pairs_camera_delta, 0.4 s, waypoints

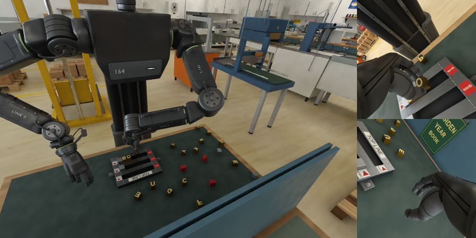R -345 221 634, -5 84 54, 74 39 -55, 38, tips 12 14 104, 20 64 105, 5 65 105, -8 34 53, -18 33 49. L -197 136 786, 1 89 46, 47 40 -79, 19, tips 12 -21 105, 20 -52 105, 5 -54 105, -8 -35 47, -18 -35 43. Base. Camera 1474, 5 -84 -54

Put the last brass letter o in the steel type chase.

R: position x=-34 y=+15 z=-30 rotation rx=+0.5 ry=-5.8 rz=-3.7 thumb thumb_x=+0 thumb_y=+0 thumb_z=+0 index index_x=+0 index_y=+0 index_z=+0 middle middle_x=+0 middle_y=+0 middle_z=+0 ring ring_x=+0 ring_y=+0 ring_z=+2 little little_x=+0 little_y=+0 little_z=+0 | L: position x=-12 y=+8 z=-3 rotation rx=-0.5 ry=+0.1 rz=+0.4 grip=-15 thumb thumb_x=+2 thumb_y=-15 thumb_z=-5 index index_x=-1 index_y=+9 index_z=-2 middle middle_x=+0 middle_y=+6 middle_z=-2 ring ring_x=+0 ring_y=+0 ring_z=+0 little little_x=+0 little_y=+0 little_z=+0
